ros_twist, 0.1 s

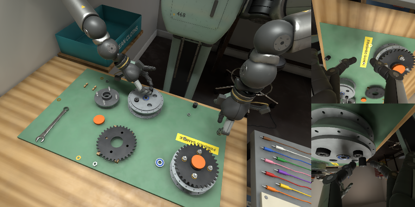R 340 -94 85, -19 67 -71, -96 -26 0, 34, tips 0 -27 145, 23 101 131, 0 25 146, -23 103 129. L 464 208 145, -1 0 -100, 100 9 -1, 32, tips 0 26 145, 23 -103 129, 0 -24 146, -23 -100 132. Base. Camera 869 65 626, -64 -15 -76, -34 94 10

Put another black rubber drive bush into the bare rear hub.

right_twist: {linear: {x: -0.004, y: 0.006, z: 0.021}, angular: {x: -0.61, y: -0.13, z: 0.00}}
right_gripper: {position: 0.028}
right_thumb: {thumb_x: 0.000, thumb_y: 0.000, thumb_z: 0.000}
right_index: {index_x: 0.000, index_y: 0.000, index_z: 0.000}
right_middle: {middle_x: 0.000, middle_y: 0.000, middle_z: 0.000}
right_ring: {ring_x: 0.000, ring_y: 0.000, ring_z: 0.000}
left_twist: {linear: {x: 0.000, y: 0.000, z: 0.000}, angular: {x: 0.00, y: 0.00, z: 0.00}}
left_gripper: {position: 0.032}
left_thumb: {thumb_x: 0.000, thumb_y: 0.000, thumb_z: 0.000}
left_index: {index_x: 0.000, index_y: 0.000, index_z: 0.000}
left_middle: {middle_x: 0.000, middle_y: 0.000, middle_z: 0.000}
left_ring: {ring_x: 0.000, ring_y: 0.000, ring_z: 0.000}
cmd_vel: {linear: {x: 0.000, y: 0.000}, angular: {z: 0.00}}
